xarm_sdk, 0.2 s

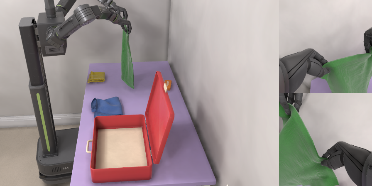R 538 -117 464, 26 3 -97, 96 12 26, 0, tips 12 36 105, 19 44 106, 2 42 107, -11 38 102, -23 39 92. L 547 57 497, 19 -38 -91, -97 9 -24, 0, tips 12 -34 104, 18 -47 106, 3 -45 106, -10 -38 103, -23 -40 92. Base. Camera 166 -1968 1097, 21 84 -51, 97 -24 0
right.set_servo_cartesian([537.9, -116.8, 464.2, 165.0, 0.0, 97.0])
right.set_gripper_position(0)
right.move_thumb(11.8, 35.5, 104.7)
right.move_index(19.0, 44.5, 106.1)
right.move_middle(1.7, 41.6, 106.8)
right.move_ring(-10.8, 38.4, 101.7)
right.move_little(-23.1, 39.5, 91.5)
left.set_servo_cartesian([547.2, 57.1, 497.0, -165.1, -20.2, -100.7])
left.set_gripper_position(0)
left.move_thumb(12.1, -34.4, 104.0)
left.move_index(18.0, -46.9, 106.3)
left.move_middle(3.1, -45.5, 105.7)
left.move_ring(-10.3, -38.3, 102.5)
left.move_little(-23.2, -40.3, 91.8)
base.move(0.0, 0.0, 0.0)

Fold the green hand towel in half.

right.set_servo_cartesian([538.1, -117.0, 464.3, 165.0, 0.0, 97.0])
right.set_gripper_position(3)
right.move_thumb(17.0, 68.4, 85.7)
right.move_index(15.7, 25.8, 97.0)
right.move_middle(4.9, 29.1, 99.7)
right.move_little(-22.6, 39.7, 91.2)
left.set_servo_cartesian([547.1, 57.2, 497.1, -165.1, -20.2, -100.7])
left.move_thumb(13.6, -40.7, 102.0)
left.move_index(16.8, -40.5, 104.0)
left.move_middle(3.4, -42.1, 104.0)
left.move_ring(-10.3, -38.2, 102.5)
left.move_little(-23.1, -40.3, 91.8)
